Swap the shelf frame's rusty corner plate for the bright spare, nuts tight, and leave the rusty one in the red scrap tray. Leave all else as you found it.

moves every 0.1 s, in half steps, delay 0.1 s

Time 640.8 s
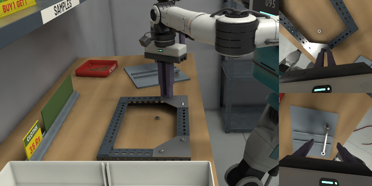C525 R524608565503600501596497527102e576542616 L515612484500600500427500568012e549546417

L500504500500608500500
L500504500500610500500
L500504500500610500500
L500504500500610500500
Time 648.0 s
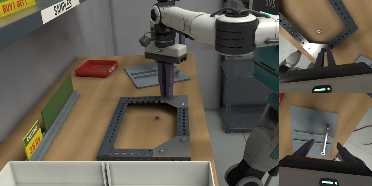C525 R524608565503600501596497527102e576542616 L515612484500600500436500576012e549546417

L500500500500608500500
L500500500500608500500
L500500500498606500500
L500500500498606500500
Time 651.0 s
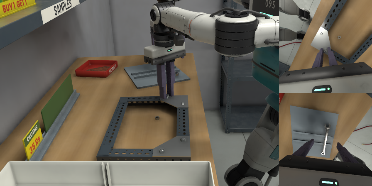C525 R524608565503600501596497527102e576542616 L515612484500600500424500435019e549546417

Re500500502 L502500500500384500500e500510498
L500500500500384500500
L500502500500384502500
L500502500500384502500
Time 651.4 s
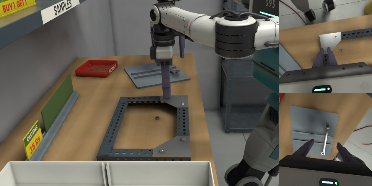C525 R524608565503600501596497527102e576542616 L515612484500600500501500400019e549547417

L500500500500384500500
L500498502500384500500
L500500502500386500500
L500500500500386500500
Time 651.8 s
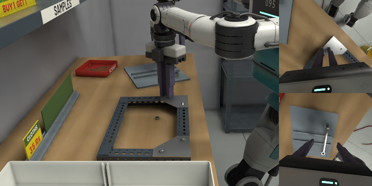C525 R524608565503600501596497527102e576542616 L515612484500600500577500437019e549548417

L500500498500392500500
L500500500500432500500
L500500500500476500500
hold
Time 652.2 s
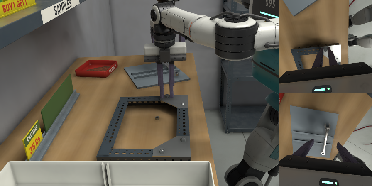C525 R524608565503600501596497527102e576542616 L515612484500600500600500494019e549548417

hold
L500500500500500500481
hold
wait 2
L500500500500508500500
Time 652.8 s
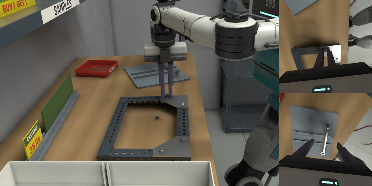C525 R524608565503600501596497527102e576542616 L515612484500600500600500494012e549548417

L500500500500546500500
L500500500500586500500
L500500500500602500500
L500500500500606500500
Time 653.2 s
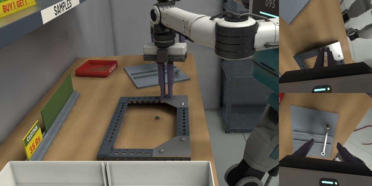C525 R524608565503600501596497527102e576542616 L515612484500600500592500462012e549548417

L500500500500606500500
L500500500500606500500
L500500500500606500500
L502500500500608500500
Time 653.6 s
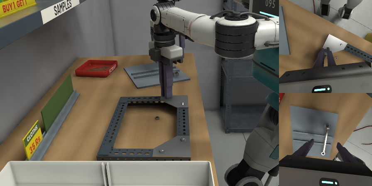C525 R524608565503600501596497527102e576542616 L515612484500600500537500407012e549547417

L502500500500608500500
L502500500500606500500
L500500500500606500500
L500500500500608500500
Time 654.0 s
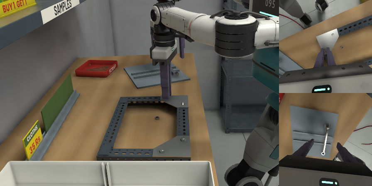C525 R524608565503600501596497527102e576542616 L515612484500600500459500409012e549547417

L500500500498608500500
L500500500498606500500
L500500498500606500500
L500500498500606498500
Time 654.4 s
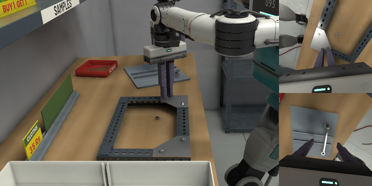C525 R524608565503600501596497527102e576542616 L515612484500600500406500467012e549546417

L500500498500606500500
L500500500500608500500
L500500500498608500500
L500500500498606500500
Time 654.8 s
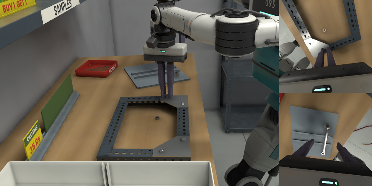C525 R524608565503600501596497527102e576542616 L515612484500600500411500545012e549546417

L500500500500606500500
L500500500500606500500
L500500500500606500500
L500500500500608500500
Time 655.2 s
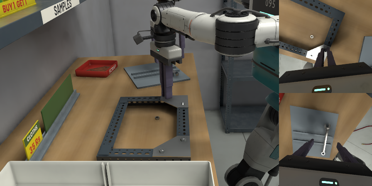C525 R524608565503600501596497527102e576542616 L515612484500600500470500596012e549546417

L500500500500608500500
L500500500500600500500
L500500500500562500500
hold
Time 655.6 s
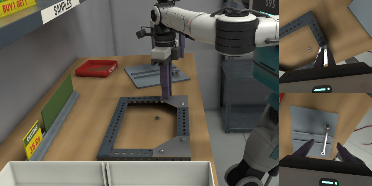C525 R524608565503600501596497527102e576542616 L515612484500600500547500588012e549546417

hold
hold
L500500500498500500510
L500500500498500500507
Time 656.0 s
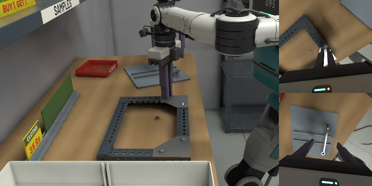C525 R524608565503600501596497527102e576542616 L515612484500600500555500584012e549546417

L500500500500500500500
hold
hold
hold
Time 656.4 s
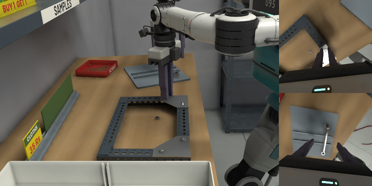C525 R524608565503600501596497527102e576542616 L515612484500600500555500584019e549546417

L500500500500474500500
L500500500500428500500
L500500500500396500500
L500500500500386500500
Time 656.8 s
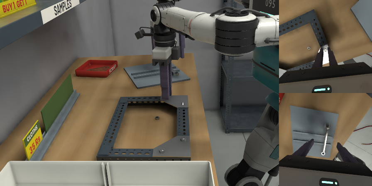C525 R524608565503600501596497527102e576542616 L515612484500600500523500597019e549546417

L500500500500384500500
L500500500500384500500
L500500500500384500500
L500500500500384500500e500506502
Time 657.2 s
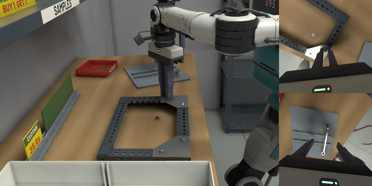C525 R524608565503600501596497527102e576542616 L515612484500600500440500580019e549546417

L500500500500384500500
L500500500500384500500
L500500500500384502500
L500500500500384502500
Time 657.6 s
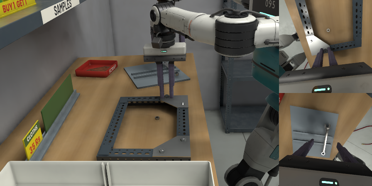C525 R524608565503600501596497527102e576542616 L515612484500600500400500494019e549546417

L500500498500386500500
L500500500500386500500
L500500500500384500500
L500500500500384500500
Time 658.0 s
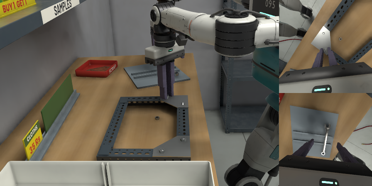C525 R524608565503600501596497527102e576542616 L515612484500600500431500427019e549546417

Re500500502 L500500500500384500500e500508500
L500500500500384500500
L500500500500384500500
L500500500500384500500
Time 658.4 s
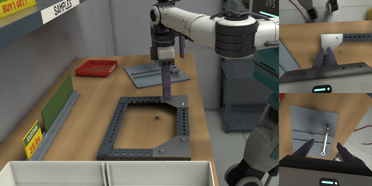C525 R524608565503600501596497527102e576542616 L515612484500600500512500401019e549547417

L500500500500384500500
L500500500500384500500
L500500500500384500500
L500500500498386500500
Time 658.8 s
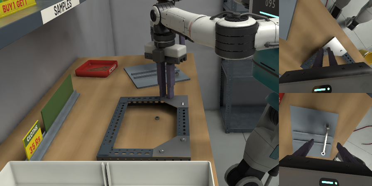C525 R524608565503600501596497527102e576542616 L515612484500600501589500455019e549548417

L500500500498412500500
L500500500500456500500
L500500500
hold
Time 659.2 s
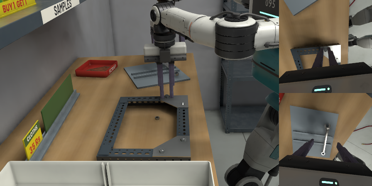C525 R524608565503600501596497527102e576542616 L515612484500600500600500494019e549548417

hold
hold
L500500500500500500481
hold
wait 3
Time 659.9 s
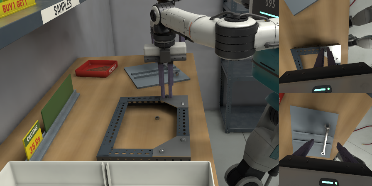C525 R524608565503600501596497527102e576542616 L515612484500600500600500494012e549548417

hold
L500500500500508500500
L500500500500546500500
L500500500500584500500
L500500500500602500500
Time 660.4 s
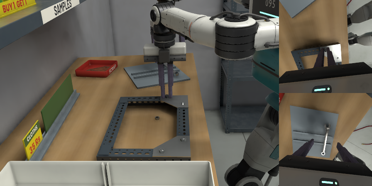C525 R524608565503600501596497527102e576542616 L515612484500600500598500480012e549548417

L500500500500606500500
L500500500500606500500
L500500500500606500500
L500500500500608500500
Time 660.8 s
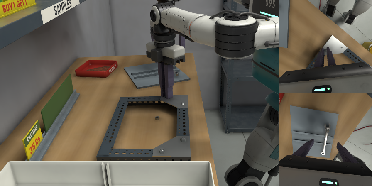C525 R524608565503600501596497527102e576542616 L515612484500600500555500417012e549547417

L500500500500608500500
L500500500500606500500
L500500500500606500500
L500500500500608500500
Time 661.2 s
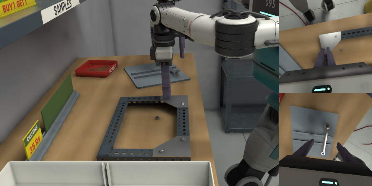C525 R524608565503600501596497527102e576542616 L515612484500600500478500402012e549547417

L500500500500608500500
L500500500500606500500
L500500500500606500500
L500500500500606500500
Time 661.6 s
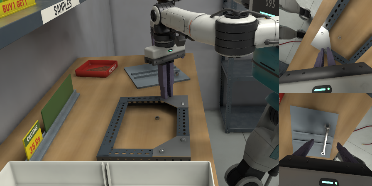C525 R524608565503600501596497527102e576542616 L515612484500600500414500449012e549547417

L500500500500606500500
L500500500500608500500
L500500500500608500500
L500500500500606500500
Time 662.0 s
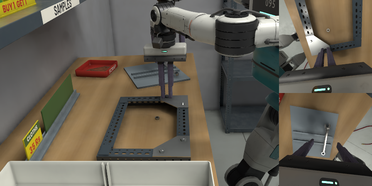C525 R524608565503600501596497527102e576542616 L515612484500600500404500526012e549546417

L500500500500606500500
L500500500498606500500
L500500500498606500500
L500500500500608500500
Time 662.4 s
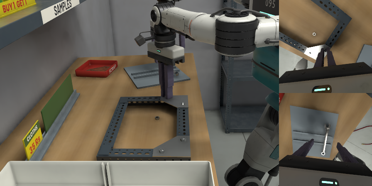C525 R524608565503600501596497527102e576542616 L515612484500600500452500588012e549546417

L500500500500608500500
L500500500500606500500
L500500500500598500500
L500500500500562500500
